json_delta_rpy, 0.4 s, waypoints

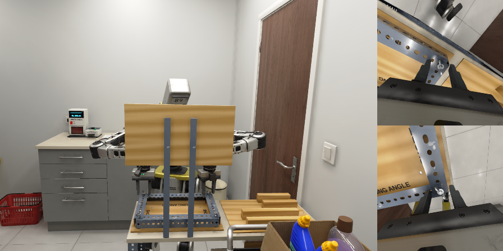R 376 -51 66, 0 0 -100, 27 -96 0, 45. L 281 270 65, 0 -1 -100, -56 83 -1, 45. Base. Camera 1503 411 631, -96 -20 -17, -21 98 3

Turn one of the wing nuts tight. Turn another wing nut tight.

{"right": {"position": {"x": -0.1, "y": -0.3, "z": -0.6}, "rotation": {"roll": 0.0, "pitch": 0.0, "yaw": -3.7}, "grip": 0.04}, "left": {"position": {"x": 0.4, "y": 1.3, "z": 0.0}, "rotation": {"roll": 0.0, "pitch": 0.0, "yaw": 3.7}}, "base": {"forward": -0.2, "left": -0.1, "turn_left": 0.0}}
